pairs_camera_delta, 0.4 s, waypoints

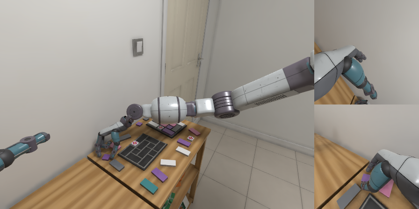R -250 242 769, -10 99 -13, -99 -9 13, 26, tips 21 26 153, 22 90 155, 9 54 92. L -303 75 308, -5 -38 93, 100 -8 2, 119, tips 21 13 152, 30 -130 154, 6 -130 154. Camera 596, 2 -89 -46

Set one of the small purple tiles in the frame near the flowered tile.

R: position x=+0 y=+4 z=+2 rotation rx=+0.2 ry=+0.0 rz=+0.1 grip=+1 thumb thumb_x=+0 thumb_y=+0 thumb_z=+0 index index_x=+0 index_y=+0 index_z=+0 middle middle_x=+0 middle_y=+0 middle_z=+0 | L: position x=+0 y=-1 z=-1 rotation rx=+0.0 ry=+0.0 rz=+0.1
